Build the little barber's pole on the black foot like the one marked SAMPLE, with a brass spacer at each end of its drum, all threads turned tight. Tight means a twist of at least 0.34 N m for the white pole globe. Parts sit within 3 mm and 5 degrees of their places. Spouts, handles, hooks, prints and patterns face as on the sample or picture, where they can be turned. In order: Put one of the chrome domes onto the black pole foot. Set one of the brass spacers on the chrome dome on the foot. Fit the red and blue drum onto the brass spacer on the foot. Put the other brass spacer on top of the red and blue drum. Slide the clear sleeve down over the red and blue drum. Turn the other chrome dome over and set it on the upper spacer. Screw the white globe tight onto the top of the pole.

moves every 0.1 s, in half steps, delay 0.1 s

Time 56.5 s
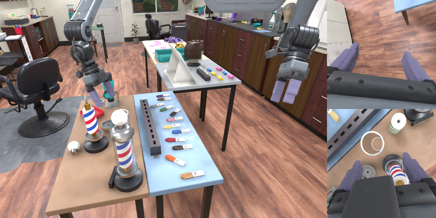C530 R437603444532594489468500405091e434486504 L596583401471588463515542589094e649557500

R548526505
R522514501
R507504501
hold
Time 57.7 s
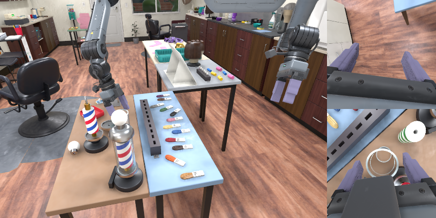C530 R449621446533594489468500405091e436499503 L596583401471588463515542589094e649557500

R500528500e504520489
R499516498500500500500
hold
R500500500
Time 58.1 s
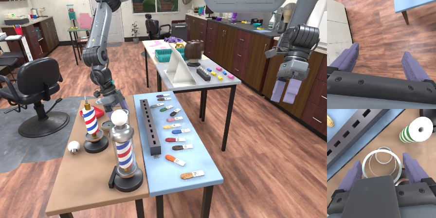C530 R449627446533594489468500405091e437504501 L596583401471588463515542589094e649557500

hold
R500500500500500500476
hold
R500500500
hold
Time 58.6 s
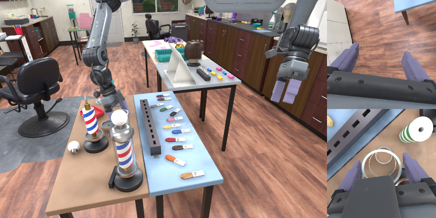C530 R449627446533594489468500405085e437504501 L596583401471588463515542589094e649557500

hold
hold
R500496500500500500494
R500472500
R500440500
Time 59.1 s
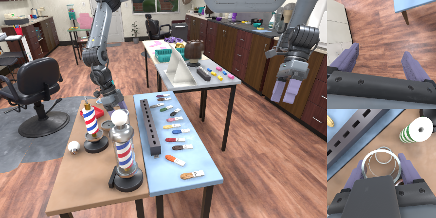C530 R449626446533594489468500405072e437504501 L596583401471588463515542589094e649557500

R496412500500506500500
R497396499500510500500
R499390498500512500500
R499390498499514498500
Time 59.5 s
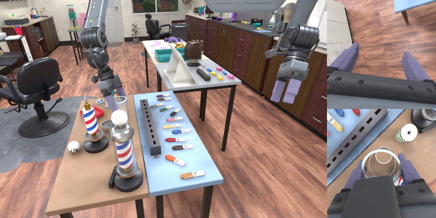C530 R448606446531594487463500407072e435487504 L596583401471588463515542589094e649557500

R500390500501514497500
R500392500502514499500
R499390498500514500500
R499392498499514498500
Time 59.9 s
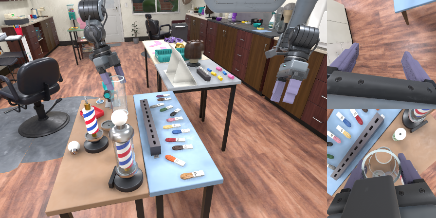C530 R448582446530594485453500412072e436464507 L596583401471588463515542589094e649557500

R499392498499514498500
R497392499500514500500
R488394499500514500500
R473404494499516498500
